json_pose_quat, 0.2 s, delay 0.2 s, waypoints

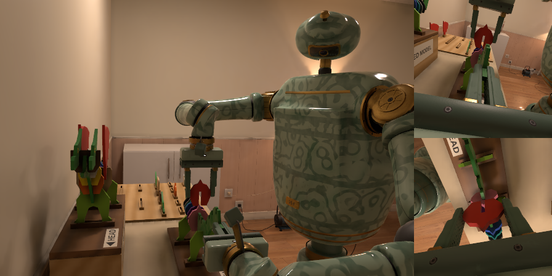R 428 -52 179, -1 0 -100, 98 -21 -1, 57. L 462 144 160, -17 -98 1, -98 17 0, 6. Base. Camera 745 693 428, -40 -91 -12, -92 40 4
{"right": {"position": [0.428, -0.052, 0.179], "rotation": [0.002, -0.776, -0.630, 0.003], "gripper": 0.057}, "left": {"position": [0.462, 0.144, 0.160], "rotation": [0.545, 0.451, -0.539, 0.458], "gripper": 0.006}, "base": [0.000, 0.000, 0.000]}

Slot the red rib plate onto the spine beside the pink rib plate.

{"right": {"position": [0.428, -0.040, 0.159], "rotation": [0.003, -0.766, -0.643, -0.002], "gripper": 0.047}, "left": {"gripper": 0.000}}
